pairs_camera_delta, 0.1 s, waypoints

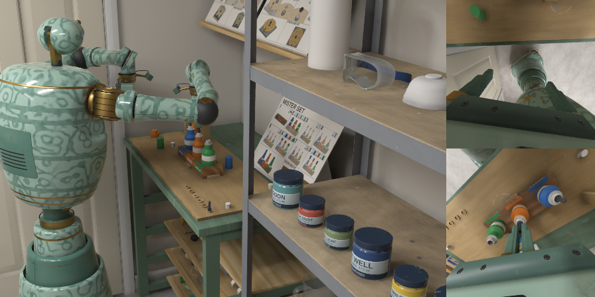R -94 -95 2244, 0 93 36, -2 -36 93, 6. L -362 -141 2230, 0 94 35, 14 34 -93, 110. Base. Camera 873, 0 -94 -35

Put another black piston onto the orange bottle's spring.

R: position x=+0 y=+1 z=+0 rotation rx=+0.6 ry=+0.3 rz=+0.6 grip=-6 | L: position x=+0 y=+0 z=+0 rotation rx=-0.3 ry=+0.1 rz=-0.2
